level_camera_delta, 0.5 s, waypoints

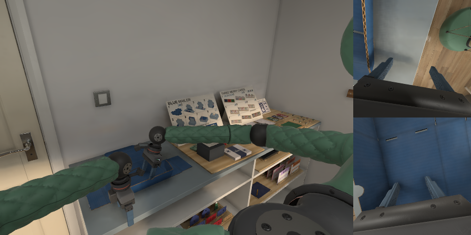R -150 587 786, -28 94 -20, -57 0 82, 67. L -196 575 546, 0 100 0, 57 0 -82, 96. Base. Camera 604, 0 34 94, 100 1 0

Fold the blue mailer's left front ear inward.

R500510500500500500501 L499501502 B500500500
